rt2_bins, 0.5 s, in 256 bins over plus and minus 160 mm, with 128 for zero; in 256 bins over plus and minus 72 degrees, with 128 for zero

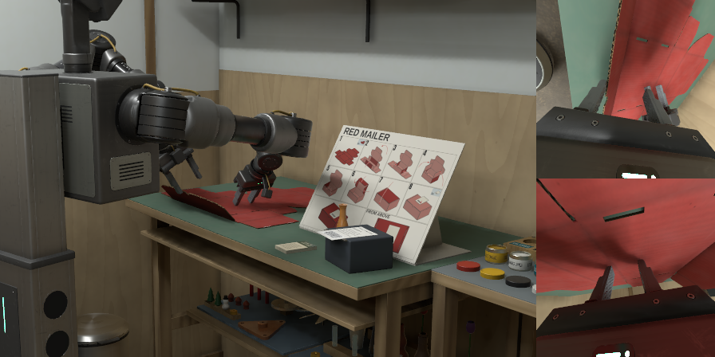R 658 31 19, 19 62 -76, -96 27 -3, 42. L 521 126 81, 46 -19 -87, 84 -23 49, 65. Base. Camera -1100 -1497 530, 76 62 -19, 63 -77 0

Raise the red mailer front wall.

0 128 128 128 128 128 128 154 170 117 132 135 140 131 107 128 128 128
